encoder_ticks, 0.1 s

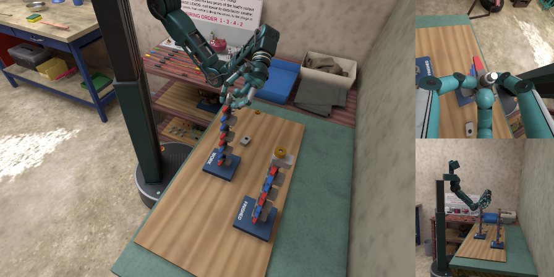R joints 39 44 102 -58 -105 161, 292 -404 353, -64 -25 -73, -29 95 -8, 27, tips 0 -22 141, 19 11 156, 19 -11 99. Torso joints 703. Base. Camera 159 -1014 842, 7 68 -73, 100 -9 2
2496,2552,3207,1390,849,3881,27,0,-22,141,19,11,156,19,-11,99,703,0,0,2048

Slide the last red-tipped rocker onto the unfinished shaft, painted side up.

2496,2551,3208,1390,849,3881,24,0,-21,141,16,9,154,19,-10,99,703,0,0,2048
